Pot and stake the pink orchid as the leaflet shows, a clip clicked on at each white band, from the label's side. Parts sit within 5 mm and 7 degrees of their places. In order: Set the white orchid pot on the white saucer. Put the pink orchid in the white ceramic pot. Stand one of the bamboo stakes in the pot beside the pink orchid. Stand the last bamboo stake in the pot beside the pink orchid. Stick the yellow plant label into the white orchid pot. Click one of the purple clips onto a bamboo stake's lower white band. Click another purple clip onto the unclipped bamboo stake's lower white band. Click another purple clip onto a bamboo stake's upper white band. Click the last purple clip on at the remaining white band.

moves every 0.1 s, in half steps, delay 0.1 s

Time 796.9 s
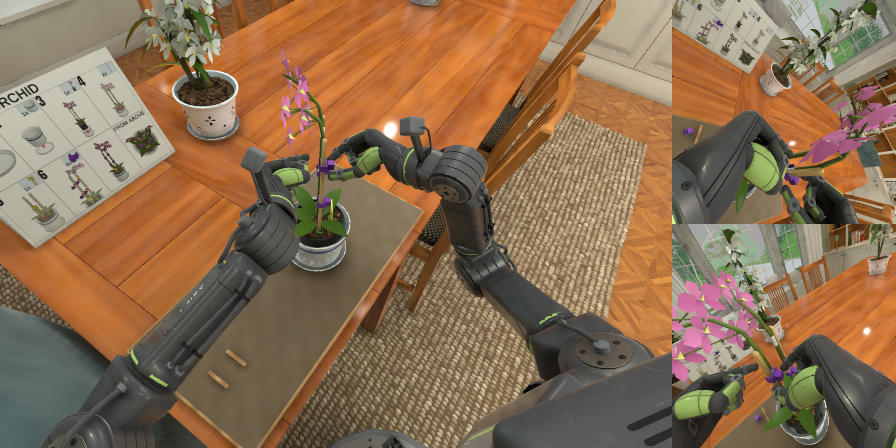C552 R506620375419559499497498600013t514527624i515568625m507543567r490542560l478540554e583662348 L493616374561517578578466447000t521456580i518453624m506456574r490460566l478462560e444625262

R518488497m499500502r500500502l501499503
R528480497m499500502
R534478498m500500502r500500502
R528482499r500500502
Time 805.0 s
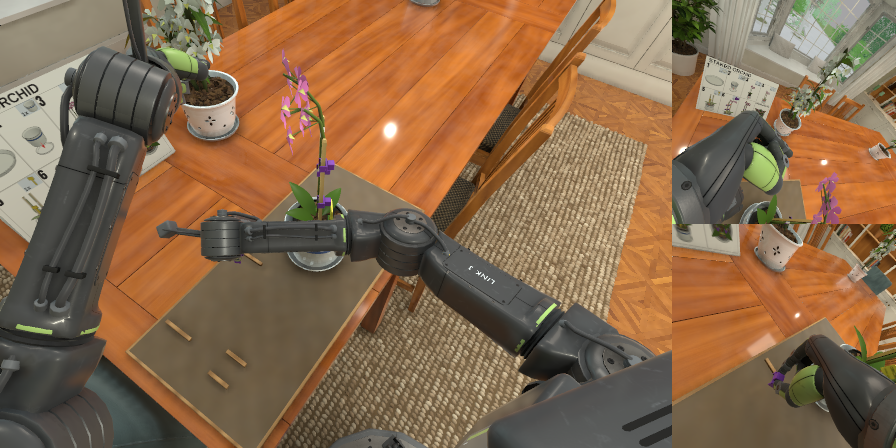C552 R461676364493600497511504599000t515535623i516556625m507544564r490541557l478540552e538628341 L458572372550541576587479455000t521456580i518453624m506456574r490460566l478462560e448591260

R559436441487506529500t504522491m500501499r500501499l500501499 L480490514516526454500
R576444448484510533500e577518547 L481514520518526454500
R590452458482512538500e593530546 L488534522520528454500
R603464474481514542500e614532545 L492560524521528456500
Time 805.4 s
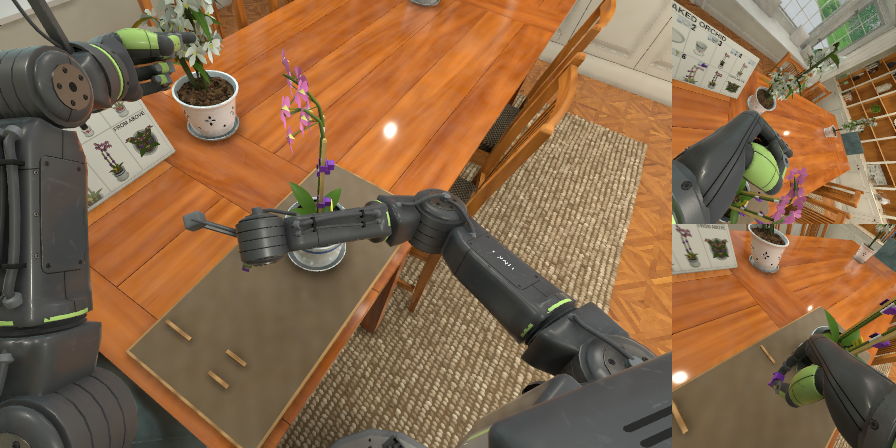C552 R471661351473596489513515598001t516535623i516556625m507545563r490542556l478542551e553628351 L455567376573512567565458437000t521456580i518453624m506456574r490460566l478462560e449598265

R609472487484516546500 L499582527523526459500
R612478503486518547500 L513600526525520469500
R610482515488518549500 L527610524525514479500
R604480528492516548500 L543606515525508494500
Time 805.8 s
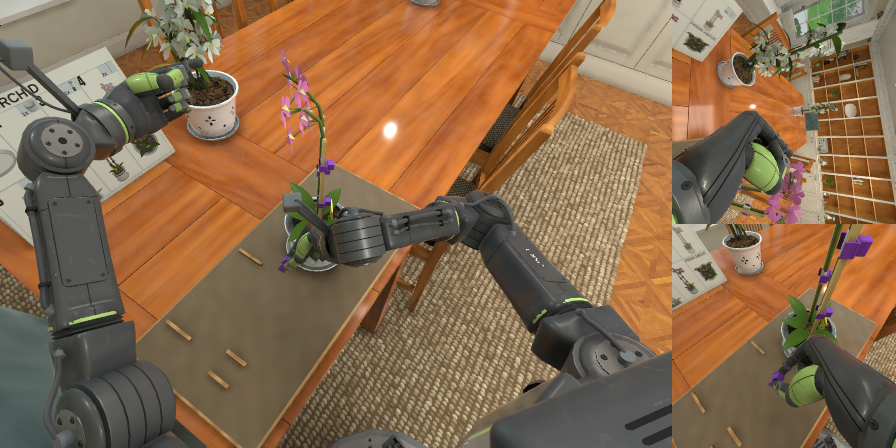C552 R492654347442580485517530594001t516535623i516556625m507545563r490542556l478542551e580637359 L455582381583479551538454420000t521456580i518453624m506456574r490460566l478462560e452615271

R596476540498514549500e672500484 L556600508524500508500e514592498
R584468552506512548500e669480468 L567588502524492522500e508586486
R569458559510510547500e653464457 L579576496522486531500
R552450564516506544500 L586562491519482539500
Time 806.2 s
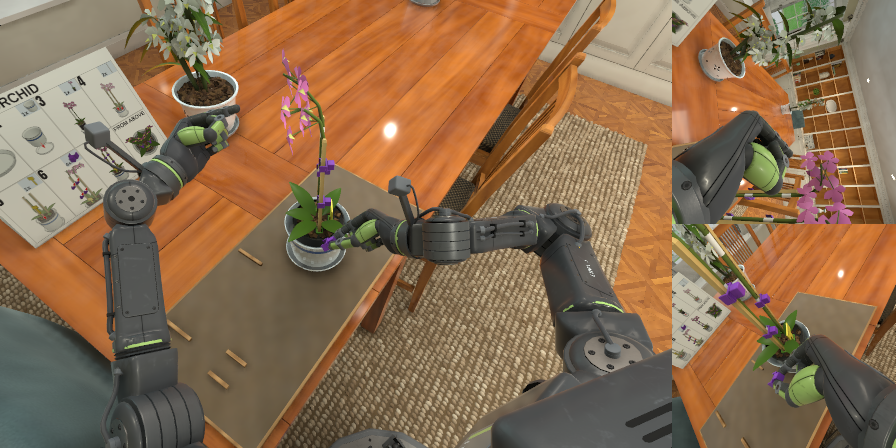C552 R512647356416554492515537592001t516535623i516556625m507545563r490542556l478542551e616639355 L466603384585474546538471412000t521456580i518453624m506456574r490460566l478462560e455638271

R536442569520502543500 L590550490518480544500
R522436569523498539500 L587534499514484534500
R510432569525494536500 L577518509510492521500
R500428569526492534500 L559508512504496510500
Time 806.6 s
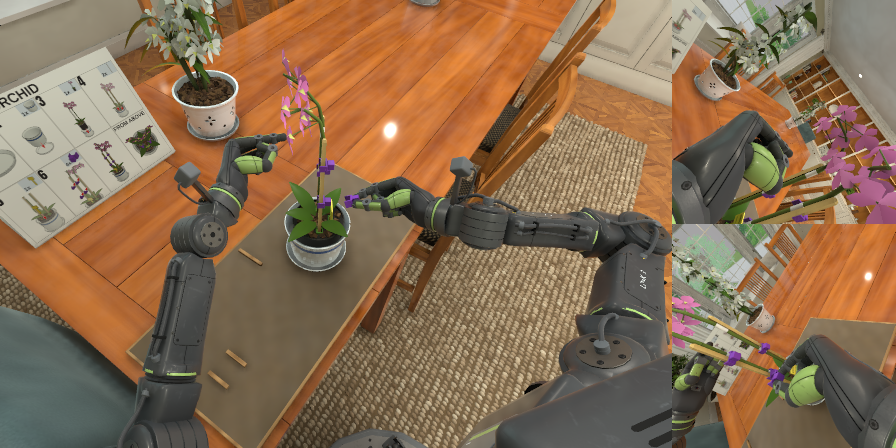C552 R520633371404527499507527596001t516535623i516556625m507545563r490542556l478542551e638630345 L485614384583491554554496416000t521456580i518453624m506456574r490460566l478462560e454648265

R491426566528490530500 L539502511
R478428559527490526500 L517500505500500500500
R468440548522492522500e460522525
R464468527515494514500
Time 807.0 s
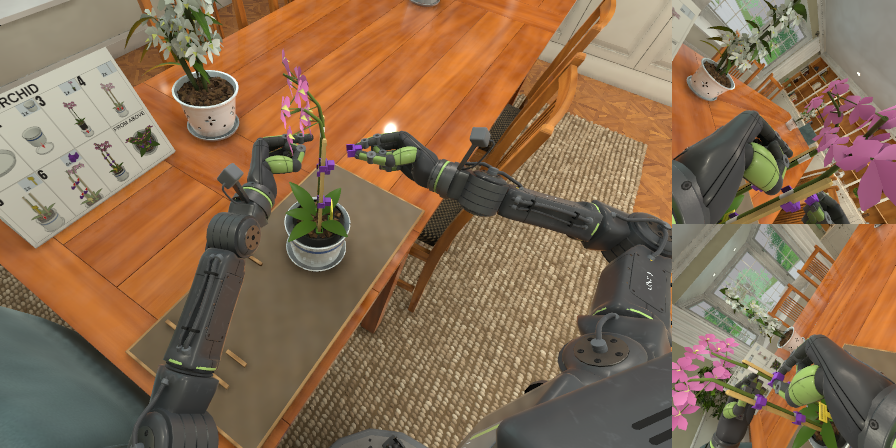C552 R519617386400506495496507600001t516535623i516556625m507545563r490542556l478542551e638631345 L494615386583493556556499417000t521456580i518453624m506456574r490460566l478462560e457647268

R467494506
R479504496
hold
hold
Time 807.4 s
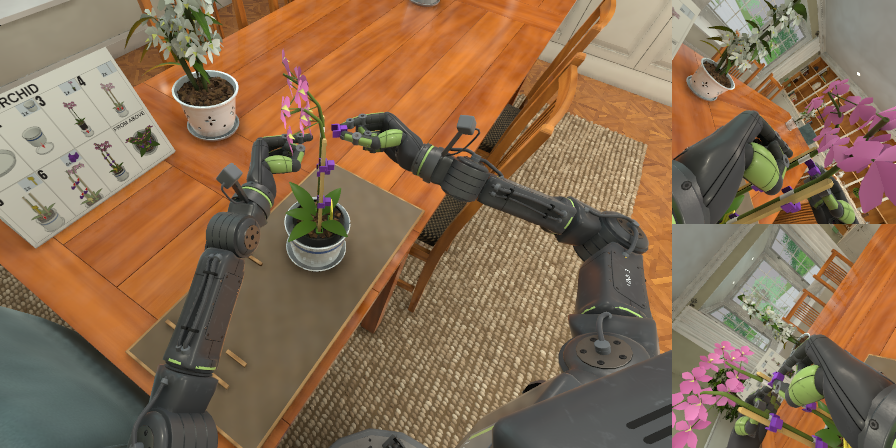C552 R512612390400500493493501600001t516535623i516556625m507545563r490542556l478542551e631635349 L494615386583493556556499417000t521456580i518453624m506456574r490460566l478462560e457647268

hold
hold
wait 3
R499502492 L497500496
L495500497
